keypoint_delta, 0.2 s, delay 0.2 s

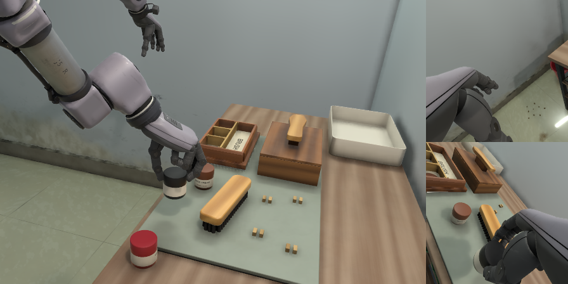R -50 366 629, 0 100 0, 97 0 24, 39, tips 15 18 124, 23 73 125, 5 73 125, -12 42 57, -28 39 51. L -197 261 1294, 0 100 0, -35 0 -94, 96, tips 15 12 123, 26 -105 124, 5 -106 125, -16 -106 122, -40 -102 103. Base. Camera 479, 3 42 91, 100 -7 0

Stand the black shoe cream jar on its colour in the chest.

R516493558516500503487499496t503527493i499487497m500487496r500500500l500500500 L500500500 B500500500
